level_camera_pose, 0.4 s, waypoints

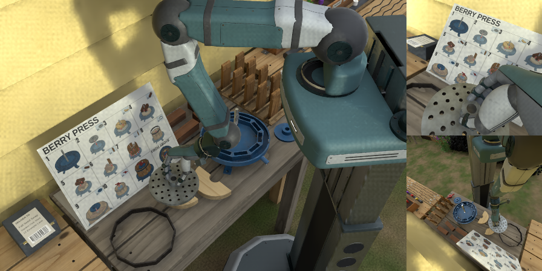R -96 1004 766, -27 91 -33, -78 -1 62, 23, tips 16 27 124, 21 65 125, 4 66 125. Base. Camera 1153, 0 73 68, 100 1 0
R476751442473591467422499562023t500500500i500500500m500500500 B500500500

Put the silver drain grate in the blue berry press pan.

R498736469467592482447498585009t503530489i499481493m501489496
